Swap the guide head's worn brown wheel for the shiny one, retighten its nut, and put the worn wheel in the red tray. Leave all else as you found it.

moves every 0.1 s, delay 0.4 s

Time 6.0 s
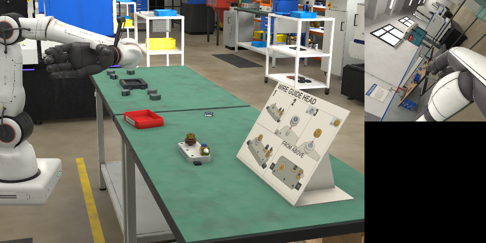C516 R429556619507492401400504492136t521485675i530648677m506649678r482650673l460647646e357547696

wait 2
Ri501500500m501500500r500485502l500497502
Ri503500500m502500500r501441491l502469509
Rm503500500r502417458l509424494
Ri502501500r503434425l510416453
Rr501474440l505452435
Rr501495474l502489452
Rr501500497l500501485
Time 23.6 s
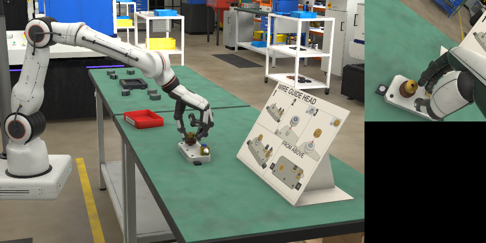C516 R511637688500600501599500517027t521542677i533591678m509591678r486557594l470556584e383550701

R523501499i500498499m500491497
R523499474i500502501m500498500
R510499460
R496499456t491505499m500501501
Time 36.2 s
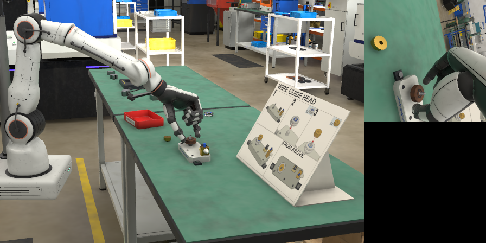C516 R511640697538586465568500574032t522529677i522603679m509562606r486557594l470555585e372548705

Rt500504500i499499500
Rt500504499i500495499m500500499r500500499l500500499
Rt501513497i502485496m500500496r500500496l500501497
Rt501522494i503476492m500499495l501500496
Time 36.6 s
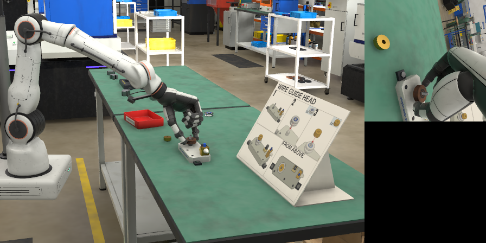C516 R511642697538586465568500574024t522533677i522595678m509562606r486557594l470555585e373548705

R500494499t502524494i504475492m500500495r500500496l501501496
R499485499t502525493i504475492m500500495r500500496l501501496
R499477499m500500495r500500496l501501497
R499473500m500500496r499501496l500501497
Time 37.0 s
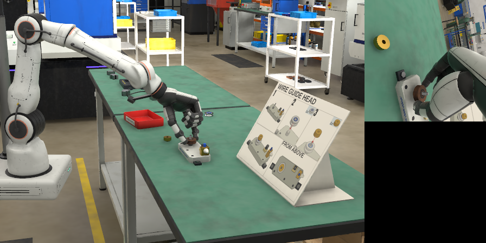C516 R511642697538586465568500574021t522535676i522594678m509562604r486557593l470556583e373548705

R498472503t501524494m500500496r499501496l500501497
R496472507m500500496r500501496l500501497
R490479517500496500500m500500496r500501496l500501497
R483490530500492500500
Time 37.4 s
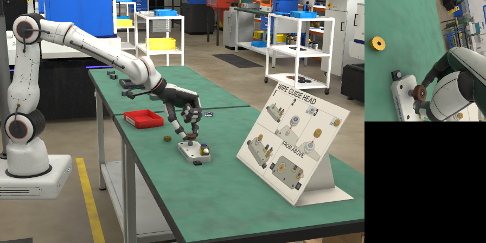C516 R511636697538586465568500574019t522537676i522593678m509562597r486557587l470557578e370547706

R478498539500489500500m500502498r499502498l500501498
R475499544500488499500
R474500545500488500500
R474500547501488500500m500501499r500502499
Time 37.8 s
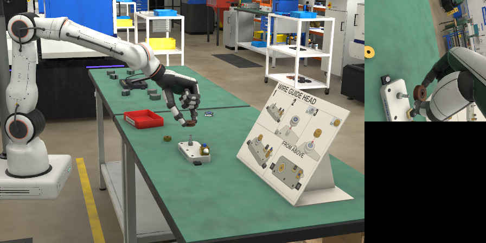C516 R509626701539586466566500575019t522536676i522593678m509562592r486558582l469559574e366547707

R475501546501488500500
R474501546501487500500
R474501546501487501500
R475502546501487501500
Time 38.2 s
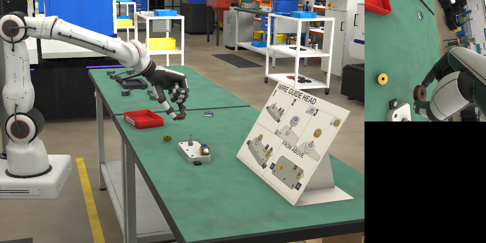C516 R499626720545585472552500586020t522536676i522593678m509564590r486560580l469560573e356547707

R475503546501487500500
R475503546501486500500
R475503546501486500500
R475504546501486501500
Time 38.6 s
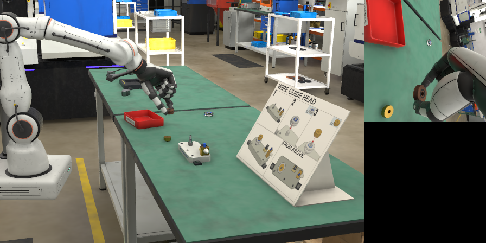C516 R487626744550585482533500594021t522536676i522593678m509564589r486561580l469560572e349547706

R476505544501486501500
R477505542501485500500
R479508537502488500500
R482512533502493501500
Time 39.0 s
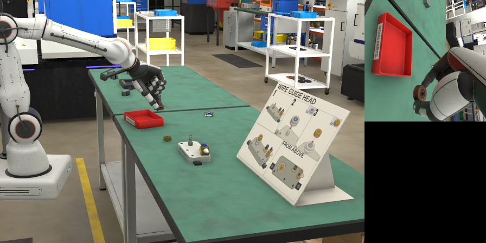C516 R478628763553584491516501599021t522536676i522593678m509564589r486561580l469560572e348547704

R486514526501497501500
R490513519
R494509510
hold
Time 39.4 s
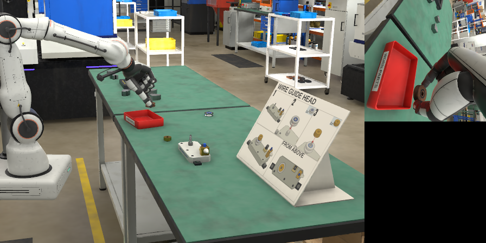C516 R468630782554584501496501600021t522536676i522593678m509564589r486561580l469560572e350547703

hold
R500499499501499500500
hold
R500500498
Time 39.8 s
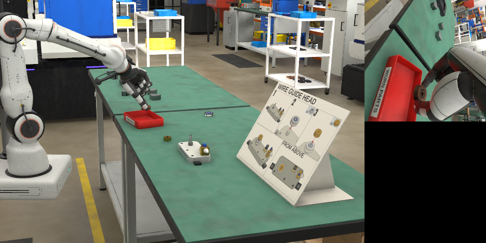C516 R464636791554584502494501600021t522536676i522593678m509564589r486561580l469560572e353547704

R501503492500502500500
R502509487500503500500
R502516488
R501521493500501500500
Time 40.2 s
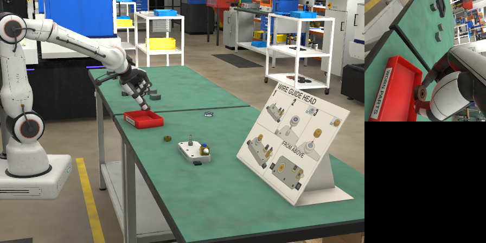C516 R464636791554584504493500600021t522536676i522593678m509564589r486561580l469560572e353547704

R501519497
R500515498
R499510499
R499507499
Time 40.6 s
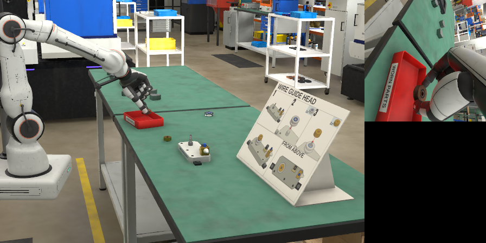C516 R464641787553584502496500600021t522536676i522593678m509564589r486561580l469560572e353547704

R499503499
hold
hold
Rt501517496i502482495
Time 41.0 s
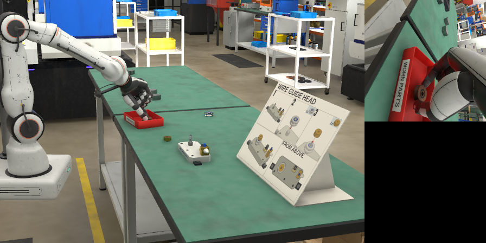C516 R465648787553584502496500600021t522536676i522593678m509564589r486561580l469560572e356547706

R500498499t500505499i500495499
Rt500499500i500501500
R500498499t500499500
R500498499t500498500i501501500
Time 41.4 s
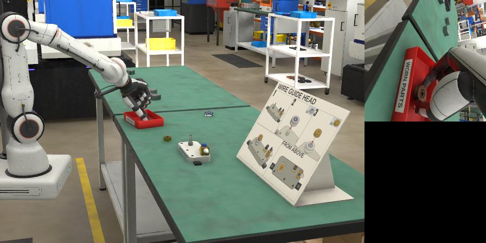C516 R465649786554584502496500600021t522536676i522593678m509564589r486561580l469560572e356547706

R499496499t500498500i500502500
R499487499t500494500i500507500m500499503r500499502l500499502
R501477500t500490500i500513500m500498509r500496505l501497504
R507472503t499488500i499514500m500497511r500495506l501497508
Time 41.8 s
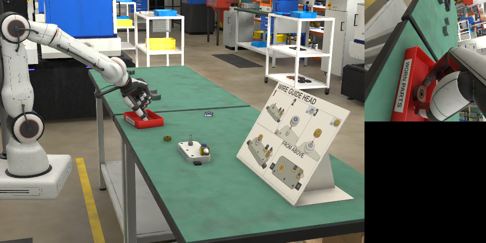C516 R465649786554584502496500600024t522534677i522595678m509564589r486561580l469560572e356547706

R517472506500501500500t499493500m500499510r500498508l500499505
R530482512500502500500t500497500m500500506r500500506l500499503
R542492517500502501500m499501504r500501505l501500502
R548499519500502501500r500500503l501500502
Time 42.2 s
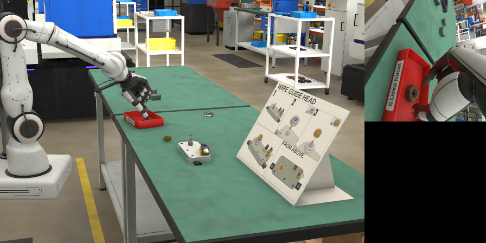C516 R465642787554584502496500600036t522526677i522606678m509562596r486558584l469557576e354547704

R550500520501502500500r500500503l501500502
R551499521501502499500m500500501l500500503
R551499521501502499500
R550499521501502499500l501499502
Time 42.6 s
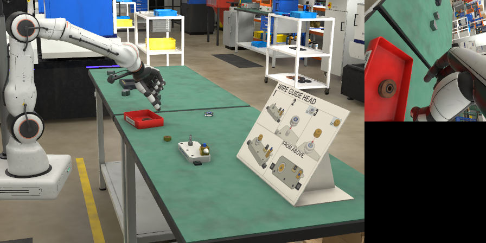C516 R483635794552585500499501600044t522521677i521612678m508562605r486557592l469556581e368547712

R550500521501502499500
R550501521501502499500
R549502521501502498500
R546504519502502498500
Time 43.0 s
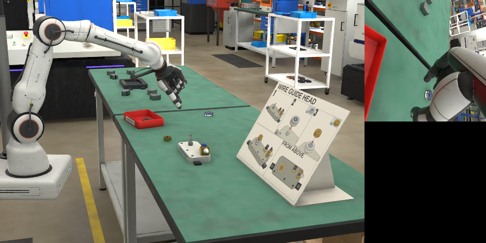C516 R503635802551586498502501600044t522521677i521612678m508562605r486557594l469556584e383551720

R540505517502502498500
R529504512
R517502508
R508499503501500498500
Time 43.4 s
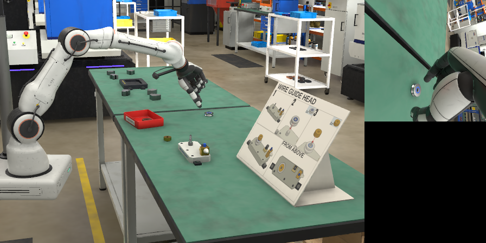C516 R525636811550586496506501600044t521521677i521612678m508562605r486557594l470555585e403562730

hold
hold
hold
R495502504t500504500i500497500
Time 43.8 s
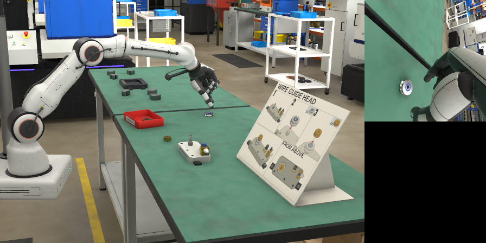C516 R536638816551586496507501600044t521521677i521612678m508562605r486557594l470555585e415572736

R492506508t500506500i500495500
R493510507i500495500
R496512503t500505500i500495500
R497515501t500504500i500495500
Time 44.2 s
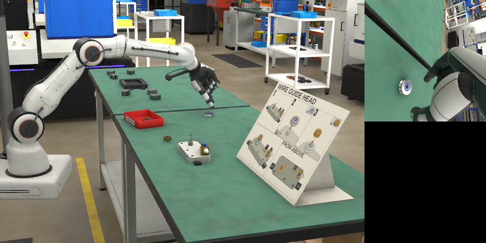C516 R536638816551586496507500600044t521521677i521612678m508562605r486557594l470555585e415573736

R498515500t500504500i500495500
R499514499t500504500i500494500
R499512498t500504500i500494500
R499507499t500504500i500494500
